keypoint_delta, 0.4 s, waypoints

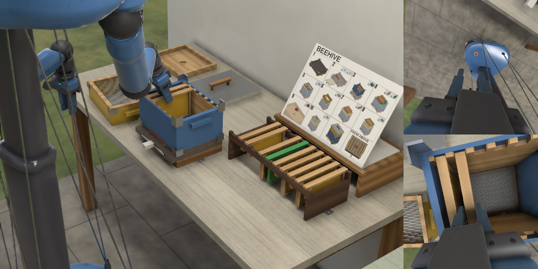R -123 1195 2098, 28 94 19, 57 0 -82, 27. L -454 1144 1926, 0 100 1, 77 1 -64, 32. Base. Camera 1381, 0 54 84, 100 -1 0

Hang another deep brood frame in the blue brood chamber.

R500478500497500505503500497 L500500500 B500500500
